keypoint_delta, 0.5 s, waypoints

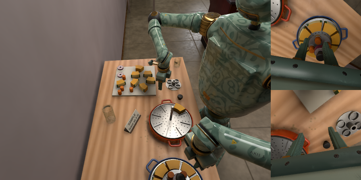R 115 749 707, 0 100 0, 42 0 91, 62. L 172 640 213, 0 100 1, 32 1 -95, 36. Base. Camera 867, -5 75 67, 100 7 0

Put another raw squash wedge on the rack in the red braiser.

R438525619517501494481501506 L500500500 B500500500
